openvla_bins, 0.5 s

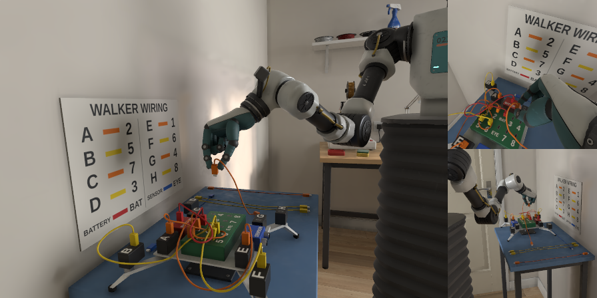R -18 31 569, -17 95 -26, -96 -10 26, 2, tips 15 35 124, 16 58 126, 7 45 64, -10 42 57, -22 42 52. Base. Camera 324, -4 -99 -16

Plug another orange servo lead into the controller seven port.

141 185 129 101 157 121 0 128 128 128 128 128 128 128 128 128 128 128 128 128 128 128 128 128 128
